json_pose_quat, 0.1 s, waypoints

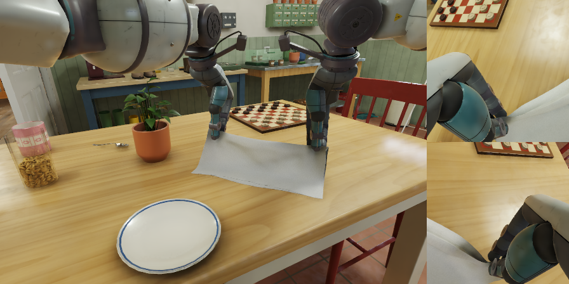R 537 -240 86, -23 22 -95, 68 -66 -31, 0, tips 20 45 154, 29 62 155, 6 60 154. L 702 -76 88, -23 21 -95, -68 66 31, 0, tips 21 -42 153, 27 -62 155, 6 -59 153. Camera 171 171 302, 85 -37 -38, -42 -91 -4
{"right": {"position": [0.537, -0.240, 0.086], "rotation": [0.145, -0.910, -0.384, 0.063], "gripper": 0.000, "thumb": [0.020, 0.045, 0.154], "index": [0.029, 0.062, 0.155], "middle": [0.006, 0.060, 0.154]}, "left": {"position": [0.702, -0.076, 0.088], "rotation": [0.067, 0.385, -0.910, -0.141], "gripper": 0.000, "thumb": [0.021, -0.042, 0.153], "index": [0.027, -0.062, 0.155], "middle": [0.006, -0.059, 0.153]}}

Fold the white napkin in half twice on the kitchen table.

{"right": {"position": [0.567, -0.270, 0.050], "rotation": [0.163, -0.906, -0.385, 0.068], "thumb": [0.025, 0.073, 0.142], "index": [0.029, 0.043, 0.147], "middle": [0.007, 0.052, 0.150]}, "left": {"position": [0.732, -0.106, 0.051], "rotation": [0.070, 0.384, -0.907, -0.157], "thumb": [0.024, -0.068, 0.144], "index": [0.029, -0.044, 0.147], "middle": [0.007, -0.053, 0.150]}}
